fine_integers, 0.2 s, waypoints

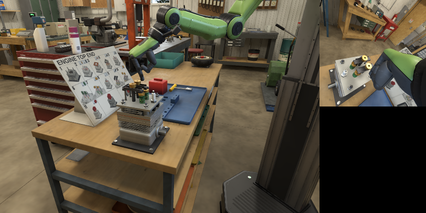R 657 -254 1038, 0 0 -100, 97 -26 0, 0, tips 21 44 80, 18 46 124, 6 43 75, -10 40 66. Base. Camera 969 365 1240, -48 -77 -42, -85 53 -1
65739,-25446,103821,-24928,-19060,-1,0,2109,4368,8045,1767,4571,12376,608,4326,7458,-1019,4009,6594,0,0,0

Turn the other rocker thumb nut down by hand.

67041,-25952,103649,-25026,-18933,-5,0,2086,4376,8135,1726,4839,12440,586,4280,7502,-1020,4009,6585,3,0,2
